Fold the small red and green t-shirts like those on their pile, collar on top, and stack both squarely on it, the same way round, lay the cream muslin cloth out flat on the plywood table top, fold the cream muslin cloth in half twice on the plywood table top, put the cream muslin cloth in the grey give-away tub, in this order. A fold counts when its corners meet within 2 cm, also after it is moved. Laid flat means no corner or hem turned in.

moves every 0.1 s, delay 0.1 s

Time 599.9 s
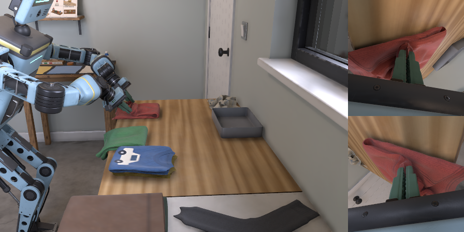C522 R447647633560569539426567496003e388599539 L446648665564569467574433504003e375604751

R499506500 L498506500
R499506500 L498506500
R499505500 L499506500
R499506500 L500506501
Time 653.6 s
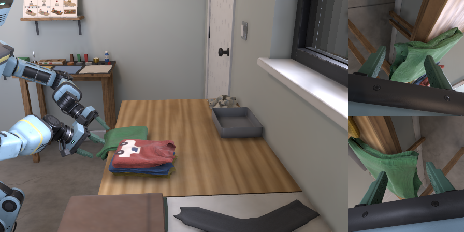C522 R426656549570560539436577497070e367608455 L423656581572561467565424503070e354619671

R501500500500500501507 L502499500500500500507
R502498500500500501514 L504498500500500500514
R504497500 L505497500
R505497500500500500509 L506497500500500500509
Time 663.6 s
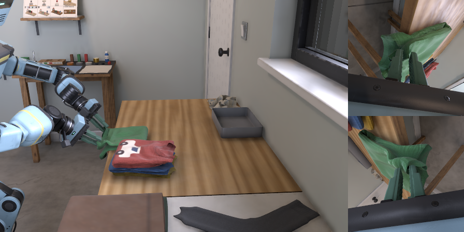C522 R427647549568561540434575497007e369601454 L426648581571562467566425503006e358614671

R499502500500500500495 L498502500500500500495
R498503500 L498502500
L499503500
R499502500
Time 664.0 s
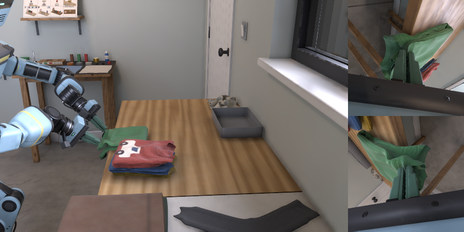C522 R426648549568561540434575497002e369602454 L426650582572562467566425503003e357615671

R500501500
hold
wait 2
R501492500 L501492500
R503484500500500501500 L502484500500500501500
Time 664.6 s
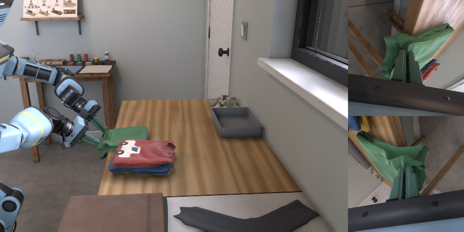C522 R426648549568561540434575497002e369602454 L426650581571562467566425503003e357614671

R504480500 L504479500500500502500
R505479501499500502500 L505479500500500502500
R507478501 L507477500500500502500
R509477501500500502500 L509476500500500502500e509481498
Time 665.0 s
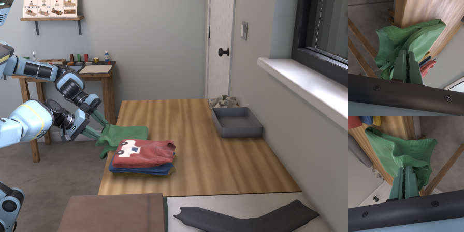C522 R428639549567563539433574496002e371596454 L428641582570563468568427503003e360609670

R511476500500500503500 L512476500500500503500
R514475500500500503500 L515475501500500503500
R517476501500500503500e506480506 L517475501500500503500
R520476501500500502500e506480507 L520476501500500503500
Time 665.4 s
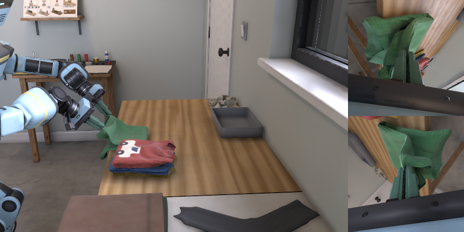C522 R434629549565566539430571497002e373588456 L434630582568566468571429504003e364601668

R521477501499500503500 L522477501499500503500
R522478501499500503500 L522477501499501503500
R524478502500500503500 L524478501500501503500
R525479502500500503500 L525480501500500504500
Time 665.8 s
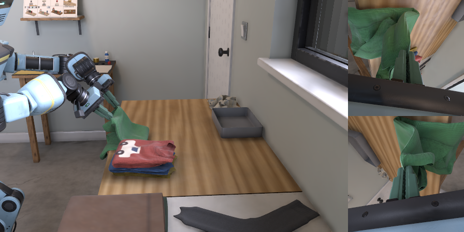C522 R443619550562569539427568496002e376581460 L443620582565569467574432504003e368594664

R526483501500500503500 L526482501500500504500
R526485502500500503500 L527484501499500503500
R527488502500500503500 L528487501499500503500
R527489502500500503500 L527490501500500503500
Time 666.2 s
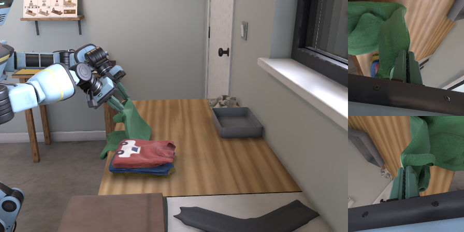C522 R454612550558571539423564496002e379578467 L455613583561572467577437504003e373589656

R526492501500500503500 L526492501500500503500
R525494501500500503500 L526494501500500502500
R524497501500500502500 L524497501499500502500
R522500502500500502500 L522499501499500502500
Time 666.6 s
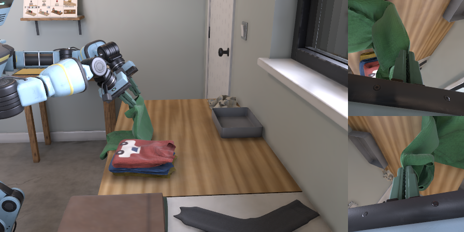C522 R466608551555574539420560496002e382577476 L467610583558575467580440504003e376585647

R520503502 L520503501500500502500
R517504501499500501500 L517505501
R510504500 L510503500
hold
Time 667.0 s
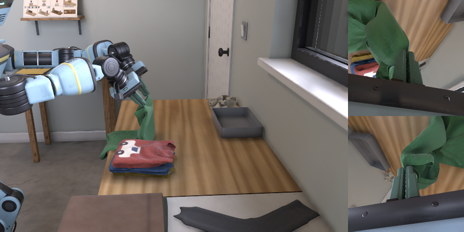C522 R474610551553576539419559496002e384577484 L475611584556576467581442504003e378583639

hold
hold
hold
hold
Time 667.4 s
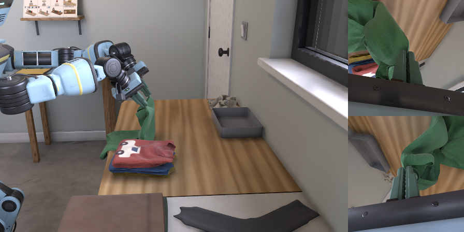C522 R474610551553576538419559496002e384578484 L475611584556576467581441504003e378583639

hold
R501499500
hold
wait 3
R494500499 L495500500
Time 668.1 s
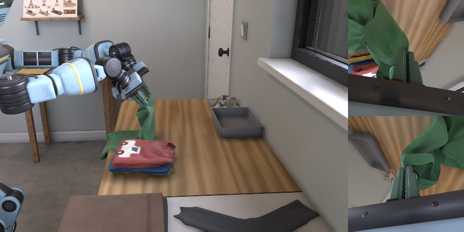C522 R474610551553576538419559496002e384577484 L475611584556576467581442504003e378583639

R488501499500500499500 L489500500500500499500
R484501499501500498500 L485501500500500498500
R483502500501500498500 L484502500500500498500
R483503499500500498500e494497481 L483504500500500498500
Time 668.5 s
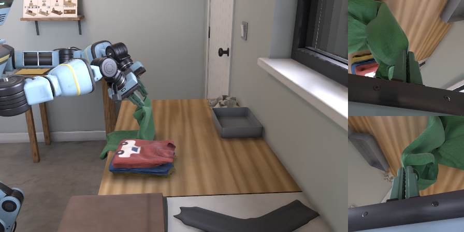C522 R469610551555574539421561496002e383578477 L470611584558574467580440504003e376586646

R482504499500500498500 L483504500
R481504498500500498500 L482504499501500498500
R481505498500500498500 L481505499
R480508499500500498500 L480509499500500498500
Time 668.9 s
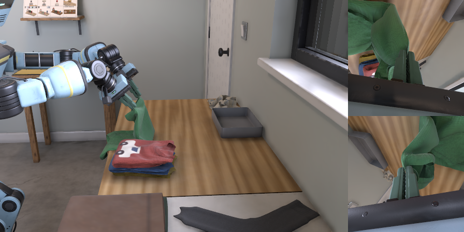C522 R461612551557572539423563496002e380577469 L462613583560573467578437504003e374589654

R480511499500500498500 L480510499500500498500
R480513499500500498500 L480512499500500498500
R480513499500500498500 L480513499500500498500
R480514499500500498500 L481514499500500498500
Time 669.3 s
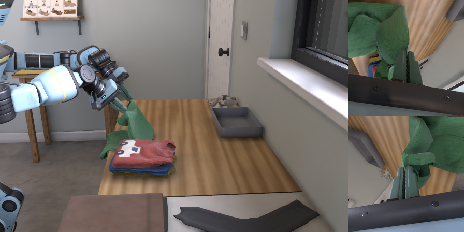C522 R452616550560570539425566496002e378580464 L453617583563571467576435504003e371593660

R481515498500500498500 L482515500500500498500
R481516499500500498500 L482516499500500498500e493507510
R482517499500500498500 L483518500501499498500
R483518499500499498500 L484518499501500498500
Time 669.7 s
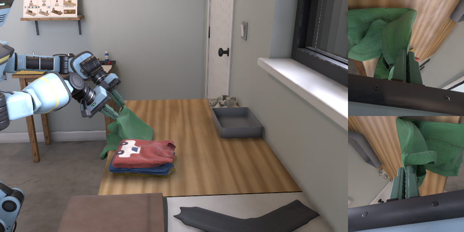C522 R444623550562568539427568497002e375584459 L445624582565569467573432504003e367597665

R484519498500500498500 L485520499500500498500
R486518499500500498500 L486519499500500498500
R487518500500500498500 L487519500500500498500
R488518499500500498500 L488518500500500498500
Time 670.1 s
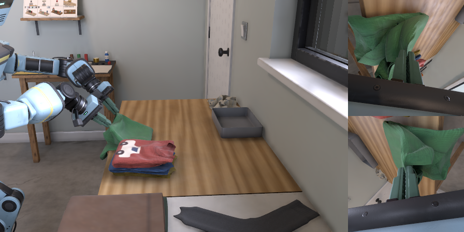C522 R437632549564566539429571496002e373590457 L438633582567566467571430503003e364602667

R489519499500500498500 L489518499500500498500
R491518499500500498500e497510498 L491518499
R492517500500500498500 L493517500500500498500
R493516500 L494516501
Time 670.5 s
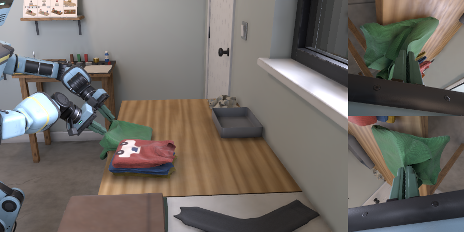C522 R433639549566564539431573496002e372595455 L434640582569565467570428503003e362608669

R494516500501500499500 L495516500500500498500
R495515500501500498500 L496514499
R496512500 L496513500501499499500
R498507500 L498507500
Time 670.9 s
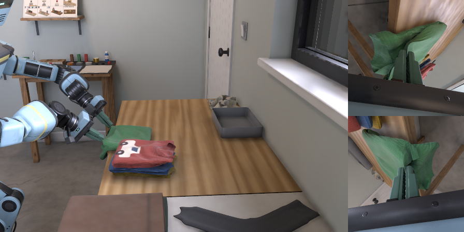C522 R430646549567562540433574497002e370600455 L432647582570563468568426503003e360612669

L499503500500500500500
hold
hold
hold
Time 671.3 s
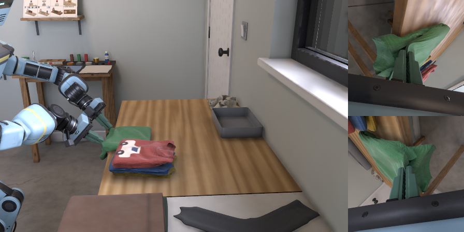C522 R430647549567563540433574497002e370600455 L431647582570563468568426503003e360612669

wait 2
R500496500 L500499500
R501492500500499500500 L501498500
R502490500501498500500 L501496500
R502489501502498501500 L500496500
